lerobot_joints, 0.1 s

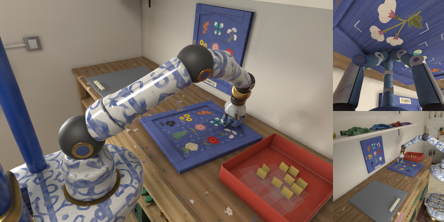R joints 18 56 25 70 -10 47 -104, 693 7 31, 21 21 -96, -27 95 15, 5, tips 0 -9 146, 9 6 146, -10 6 147. Torso joints 494. Base. Camera -29 -462 593, 51 68 -53, 81 -59 3
{"j1.pos": 18.3, "j2.pos": 55.5, "j3.pos": 25.1, "j4.pos": 69.7, "j5.pos": -10.0, "j6.pos": 46.6, "j7.pos": -103.9, "grip.pos": 4, "thumb_x.pos": 0.0, "thumb_y.pos": -9.0, "thumb_z.pos": 145.6, "index_x.pos": 8.7, "index_y.pos": 6.5, "index_z.pos": 146.1, "middle_x.pos": -10.3, "middle_y.pos": 5.8, "middle_z.pos": 146.6, "t1.pos": 494.4, "forward.pos": 0.0, "left.pos": 0.0, "turn_left.pos": 0.0}

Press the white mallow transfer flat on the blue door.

{"j1.pos": 18.5, "j2.pos": 55.7, "j3.pos": 25.0, "j4.pos": 69.5, "j5.pos": -10.0, "j6.pos": 46.8, "j7.pos": -104.0, "grip.pos": 6, "thumb_x.pos": 0.0, "thumb_y.pos": -13.1, "thumb_z.pos": 147.7, "index_x.pos": 10.3, "index_y.pos": 6.2, "index_z.pos": 146.7, "middle_x.pos": -11.0, "middle_y.pos": 5.7, "middle_z.pos": 146.7, "t1.pos": 494.3, "forward.pos": 0.0, "left.pos": 0.0, "turn_left.pos": 0.0}
